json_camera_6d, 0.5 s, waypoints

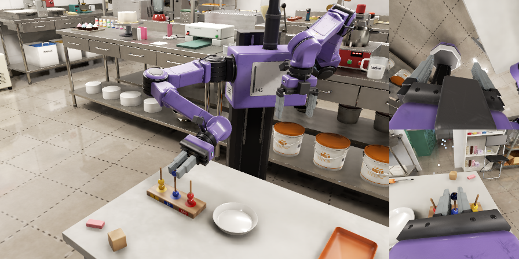R -52 116 895, -61 57 -54, -79 -38 49, 19. L 321 -53 1017, -1 90 43, -99 6 -13, 94. Camera 595, 1 -90 -43
{"right": {"position": [-0.052, 0.116, 0.895], "rotation": [-0.075, -0.728, -0.682, -0.786, -0.377, 0.489], "gripper": 0.019}, "left": {"position": [0.321, -0.053, 1.017], "rotation": [0.144, 0.424, -0.894, -0.990, 0.056, -0.133], "gripper": 0.094}}

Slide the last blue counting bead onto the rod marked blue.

{"right": {"position": [-0.052, 0.137, 0.904], "rotation": [-0.075, -0.727, -0.682, -0.787, -0.377, 0.489], "gripper": 0.013}, "left": {"position": [0.321, -0.053, 1.017], "rotation": [0.144, 0.424, -0.894, -0.990, 0.055, -0.133], "gripper": 0.094}}
